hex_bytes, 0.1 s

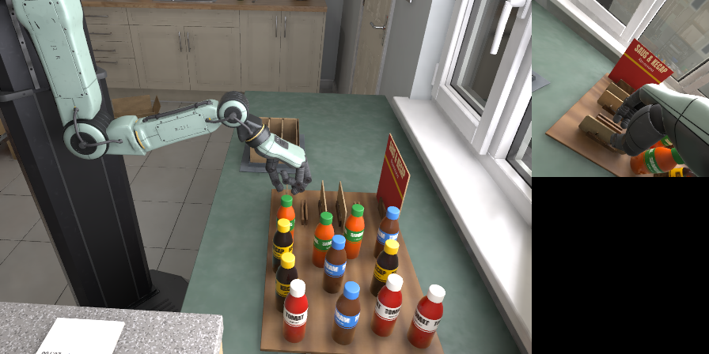R 64 583 834, 5 100 0, 100 -5 -6, 20, tips 19 36 148, 31 75 150, 8 75 150, -13 49 79. Base. Camera 1467, 1 55 83, 100 -1 0

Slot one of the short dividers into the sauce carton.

7FD7FE853800800800E2C80180880D8007E38018007EF801800800800800800800
